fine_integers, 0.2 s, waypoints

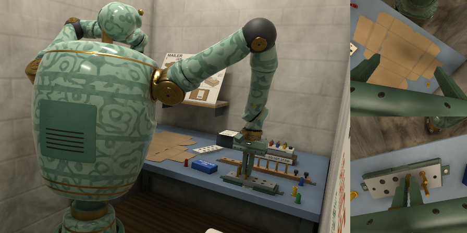R 161 -517 853, 0 1 -100, 30 95 1, 7. L 349 -15 1093, 0 0 -100, 0 100 0, 110. Base. Camera -804 -456 1203, 96 21 -18, 23 -97 7
16104,-51689,85293,-4782,-31007,-158,660,34874,-1535,109291,16,-31412,-10,11000,0,0,0

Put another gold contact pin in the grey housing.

16037,-51704,85248,-4787,-31009,-153,2160,34894,-1523,109275,15,-31414,-7,11000,-1,-2,-3
